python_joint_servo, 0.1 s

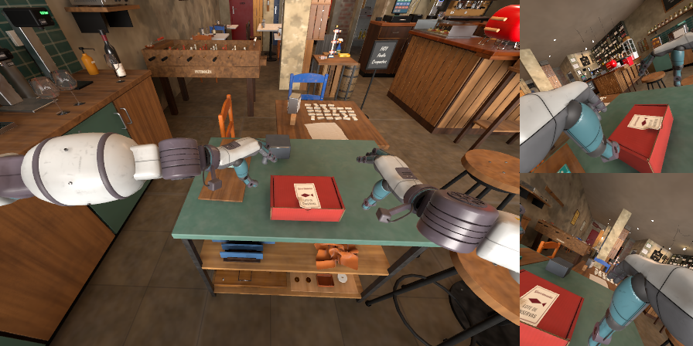R joints 97 68 -87 133 6 -53 86, 691 -181 993, 51 17 -84, 84 14 53, 119, tips 21 -14 152, 30 130 154, 6 130 155. L joints 91 69 -77 132 29 -33 62, 650 128 1003, 34 -37 -87, -78 41 -48, 66, tips 23 -15 153, 25 -113 158, 5 -91 149. Torso joints 443. Head 15 42. Camera 215 21 1404, 71 18 -68, 25 -97 0
right.servo_j([1.695, 1.179, -1.518, 2.316, 0.097, -0.921, 1.502])
right.gripper.move(0.119)
right.move_thumb(0.021, -0.014, 0.152)
right.move_index(0.030, 0.130, 0.154)
right.move_middle(0.006, 0.130, 0.155)
left.servo_j([1.593, 1.208, -1.347, 2.297, 0.512, -0.570, 1.084])
left.gripper.move(0.066)
left.move_thumb(0.023, -0.015, 0.153)
left.move_index(0.025, -0.113, 0.158)
left.move_middle(0.005, -0.091, 0.149)
torso.move(0.443)
head.move(0.253, 0.742)

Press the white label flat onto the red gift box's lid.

right.move_thumb(0.021, -0.013, 0.152)
left.gripper.move(0.118)
left.move_thumb(0.022, 0.011, 0.153)
left.move_index(0.030, -0.130, 0.154)
left.move_middle(0.006, -0.129, 0.154)
